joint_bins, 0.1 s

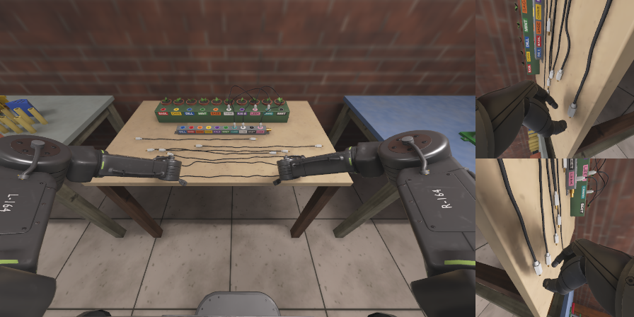R joints 88 29 -130 87 33 -75 72, 589 -277 840, 1 -70 -71, 100 2 -1, 15, tips 12 21 105, 13 58 105, 5 37 62, -8 34 55, -18 33 50. L joints 89 38 -132 90 29 -71 71, 580 344 841, -1 70 -71, -100 -1 0, 15, tips 13 -20 104, 13 -58 105, 5 -37 62, -8 -33 55, -18 -33 50. Torso joints 738. Base. Camera 136 1 1408, 68 0 -73, 1 -100 0

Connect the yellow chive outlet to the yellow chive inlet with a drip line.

128 128 128 128 128 128 128 46 128 128 128 128 128 128 128 128 128 128 128 128 128 128 128 128 128 128 128 128 128 128 45 128 128 128 128 128 128 128 128 128 128 128 128 128 128 128 128 128 128 128
